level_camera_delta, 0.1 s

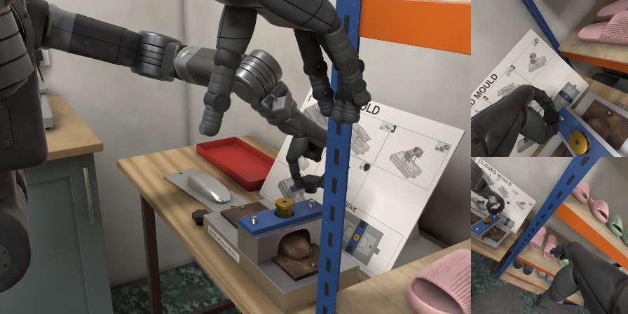R 33 118 399, 0 100 0, 92 0 40, 96, tips 15 -12 123, 21 106 124, 4 106 125, -13 107 122, -28 104 102. L 138 367 806, 0 100 0, -98 0 -19, 29, tips 15 -24 124, 24 -67 125, 7 -69 125, -10 -43 56, -22 -42 51. Base. Camera 524, 0 37 93, 100 1 0

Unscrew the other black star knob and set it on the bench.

R500500500500500500500 L466502522500495500485t505467488i498517494m499517493r500500500l501501501 B500500500
